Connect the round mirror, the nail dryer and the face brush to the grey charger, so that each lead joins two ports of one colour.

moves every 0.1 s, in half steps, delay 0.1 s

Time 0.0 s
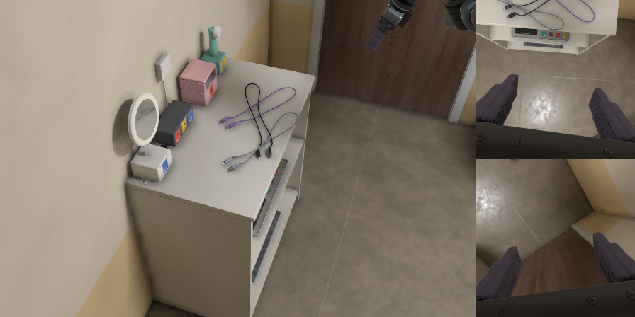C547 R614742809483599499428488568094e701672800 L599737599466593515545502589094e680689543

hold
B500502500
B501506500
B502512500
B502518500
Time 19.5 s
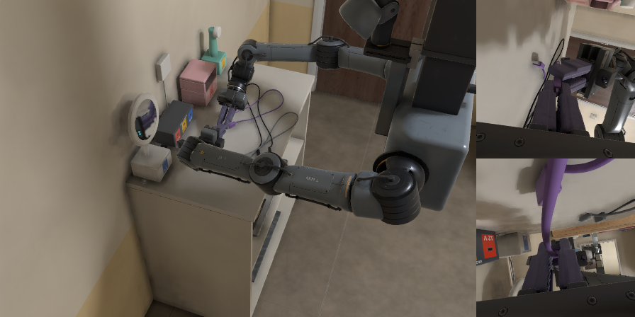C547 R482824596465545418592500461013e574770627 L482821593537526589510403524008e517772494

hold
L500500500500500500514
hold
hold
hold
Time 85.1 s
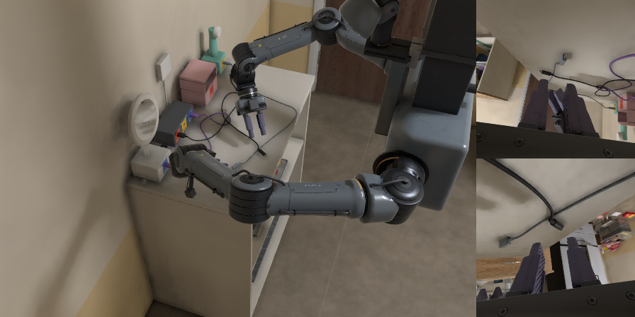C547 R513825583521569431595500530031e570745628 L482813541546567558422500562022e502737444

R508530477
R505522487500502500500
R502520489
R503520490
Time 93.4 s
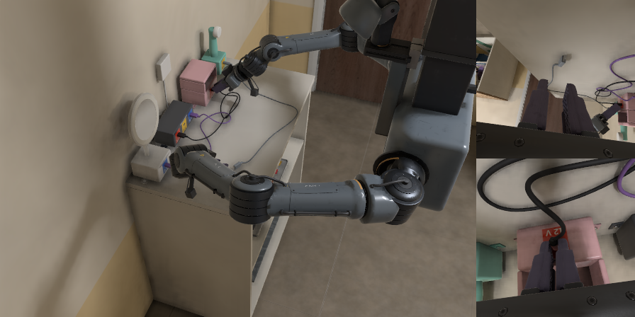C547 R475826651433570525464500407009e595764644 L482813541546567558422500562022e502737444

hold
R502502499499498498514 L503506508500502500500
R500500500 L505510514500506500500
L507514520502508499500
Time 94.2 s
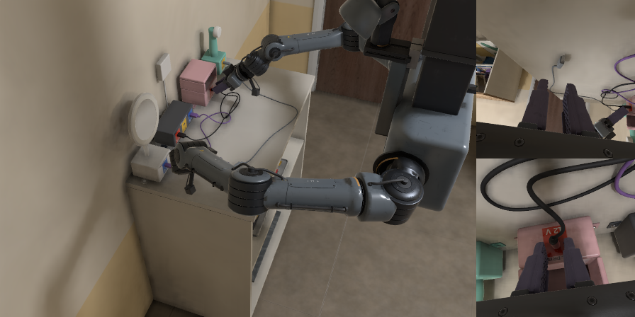C547 R477824650433570525465500406023e598763645 L484817547550566555426500567022e502739453

R550466447500482500500e552480522 L506516523500508500500
R548482426500474500500e550484518 L504510517500506500500
R543494415500468500500e540494511 L502508513500504500500
R539500413500464500500e536496509 L502506506
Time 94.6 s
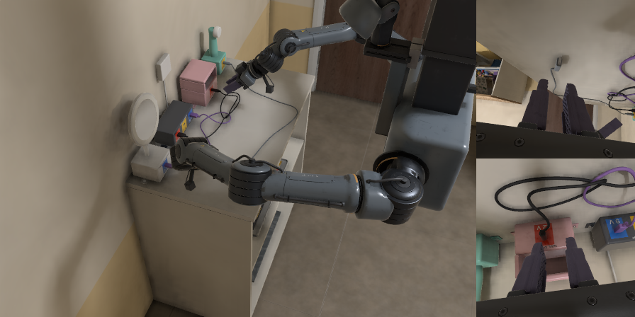C547 R487817639430569517476500403028e608759649 L485820552554566552431500572022e502742461

R538500412498464501500e533494508
R539502410498464501500 L500500500
R540502412500464500500
R542500414500464500500
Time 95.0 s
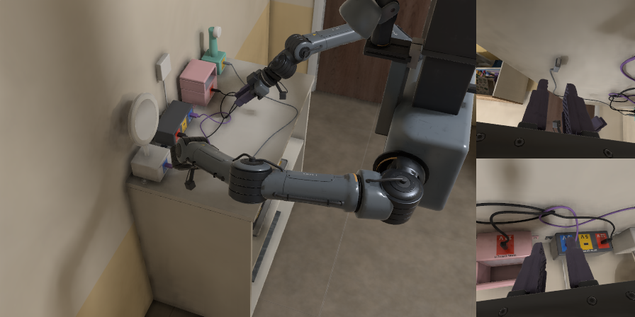C547 R496817620428569498503500400028e615758650 L485821553554566552431500572022e502742462

R540498412500464500500
R540500412500464500500
R540502415500466500500
R535500426500470500500
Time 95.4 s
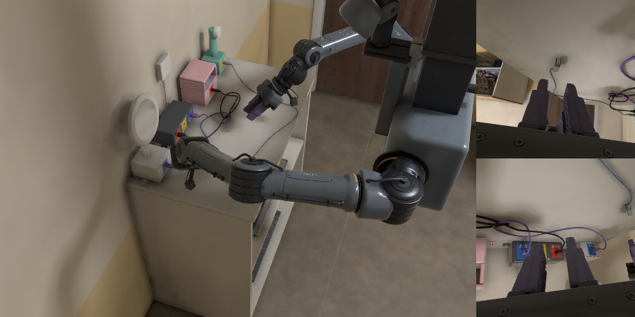C547 R505817600431569479530500404028e619759651 L485821553554566552431500572022e502742462

R528500443498476501500
R517500468498486501500
R506500491
hold
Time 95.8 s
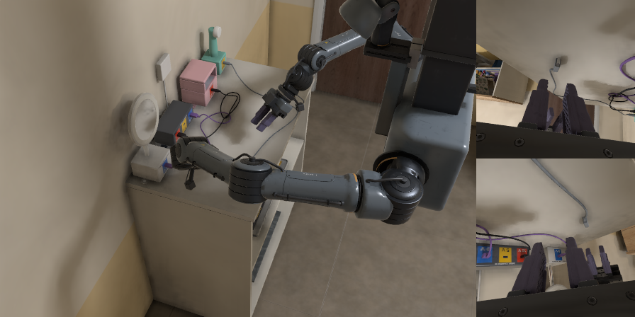C547 R511817588435568467546500411028e619759651 L485821553554566552431500572022e502742462

hold
hold
hold
L512518513500502500500
L526534526500504500500
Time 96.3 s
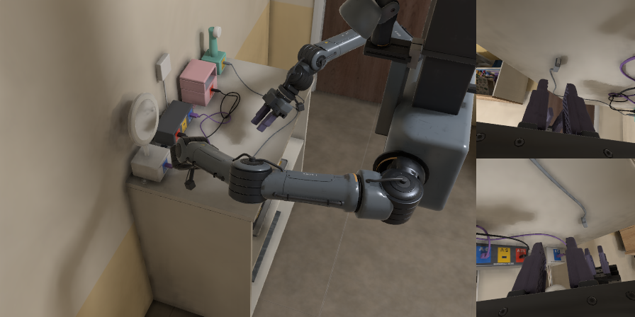C547 R511817588435568467546500411028e619759651 L485821553554566552431500572022e502742462

L532540531500506500500
R500500500 L527538527
L518532519501502502500
L513524511
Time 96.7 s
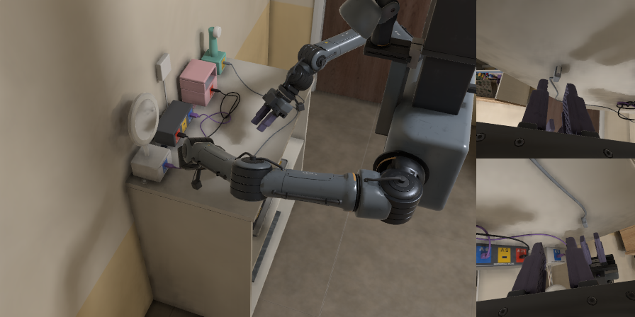C547 R511817588435568467546500411028e619759651 L491829558556566550433500575022e503747468

L507520507500500500500
L506520508
L503512505
hold
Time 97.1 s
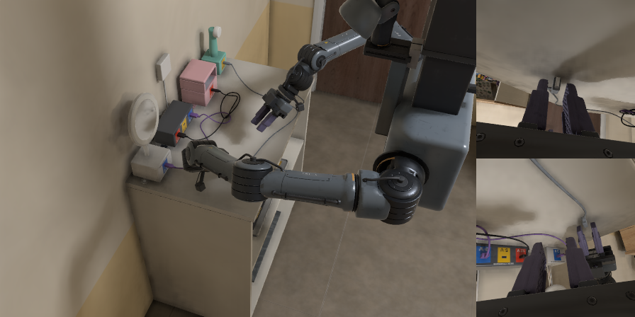C547 R511817588435568467546500411028e619759651 L493834561556566550434500575022e504751470

L499500498
L499500498500500500478
hold
L500500500
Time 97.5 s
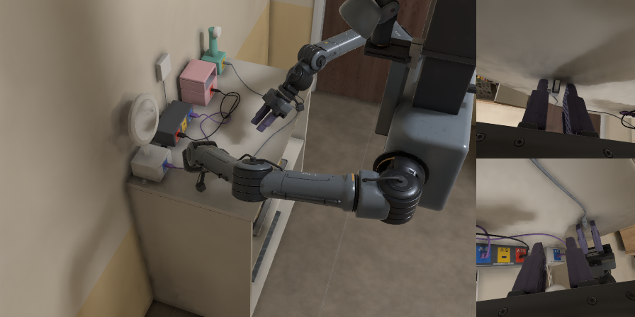C547 R511817588435568467546500411028e619759651 L493834561556566550434500575022e504751470

hold
hold
hold
hold
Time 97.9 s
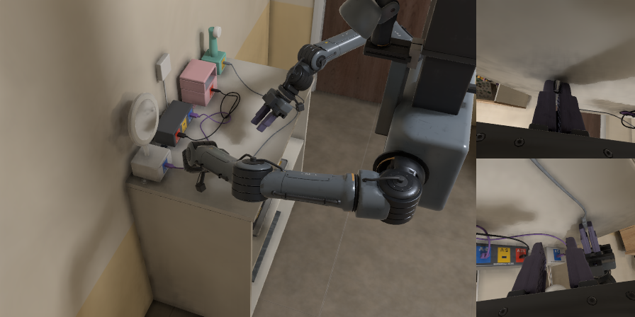C547 R511817588435568467546500411028e619759651 L493834561556566550434500575008e504751470

hold
L500482500509502506500
L500464500519502513500
L500458500524504517500
L502464503526504519500
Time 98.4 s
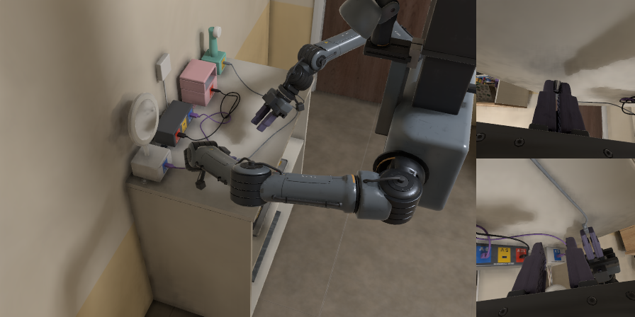C547 R511817588435568467546500411028e619759651 L493829561553565555435489575008e503749465

L504474509528504519500
L504488512531504520500
L504496512531504520500e498508470
L504496512530504521500e500510473
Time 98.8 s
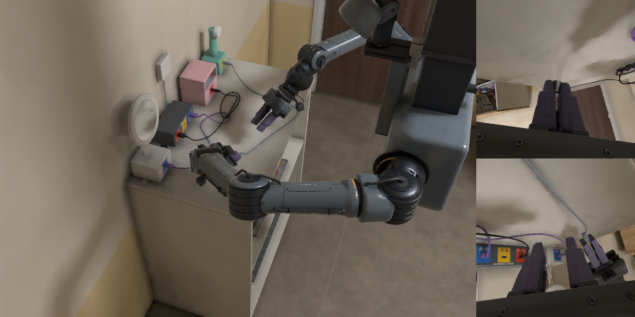C547 R511817588435568467546500411028e619759651 L494825563545559567441463572008e502748455

L504494512530504521500
L504496512530504521500
L505496514530504521500
L505496514531504520500
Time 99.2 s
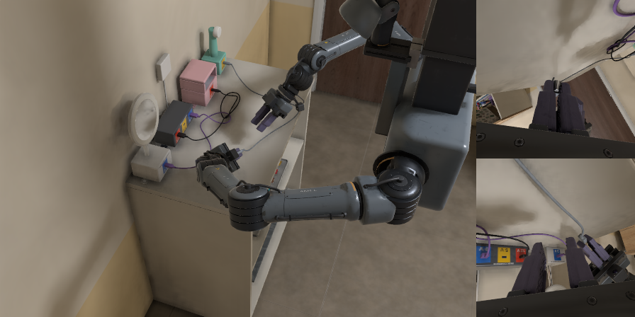C547 R511817588435568467546500411028e619759651 L495824565539549578452439563008e502752450

L505494514531506520500
L505496511530504521500
L505494511530504521500
L505494511531504520500
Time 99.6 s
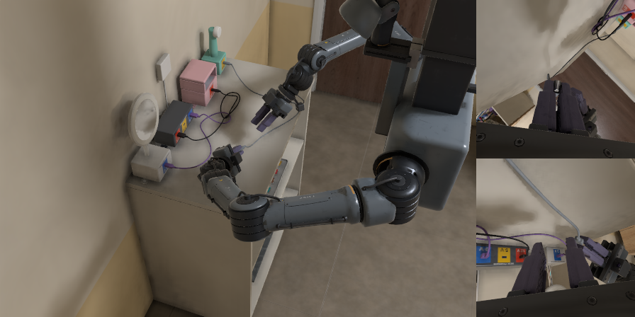C547 R511817588435568467546500411028e619759651 L496823568535536586465420548008e502757447

L505494511531504520500
L505494511530504521500
L505494511530504521500
R499500498 L508494511530504521500
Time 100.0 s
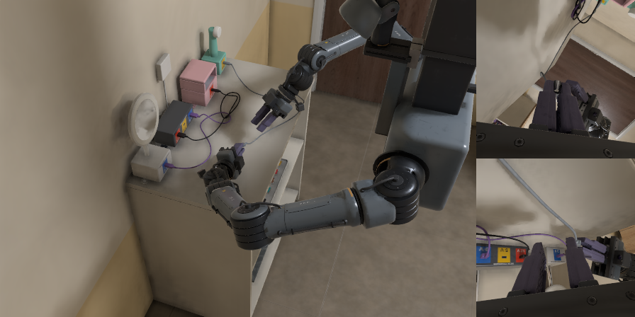C547 R511817588435568467546500411028e619759651 L497821570534521592480406529008e504764446

R494500482 L508494511530504521500
R490502465 L505494511530504518500e508532519
R488502459e467502494 L505494507526504516500
R490500465 L505496507520504515500
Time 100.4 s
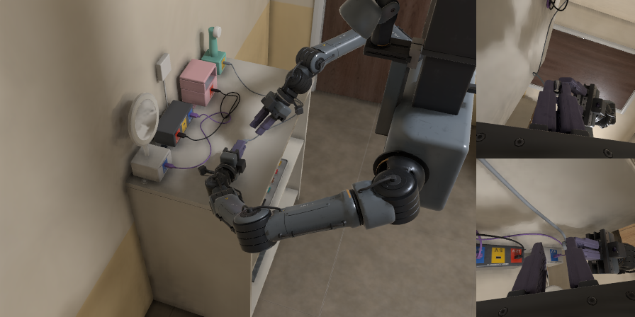C547 R510817583435568467546500411028e616760650 L499820573535505594495400508008e506772448

R493498480 L503498505511502509500
L501500502504500502500
L500500500
hold
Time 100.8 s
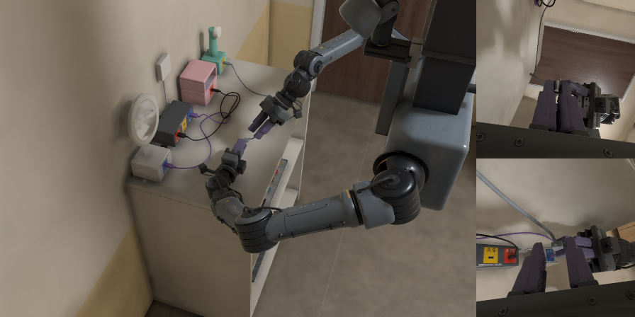C547 R508817579435568467546500411028e612760649 L499820573536500593501400500008e507775450

R499502498
R485514493
R472524488
R471526487
R477520489
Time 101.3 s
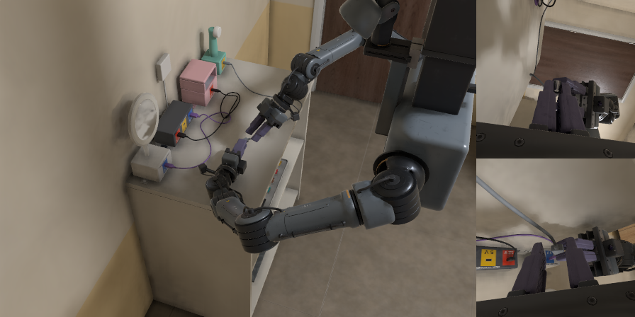C547 R505820578435568467546500411028e608762648 L499820573536500593500400500008e507775450

R489510495
R497504500500500500500
R500500500500500500472
hold
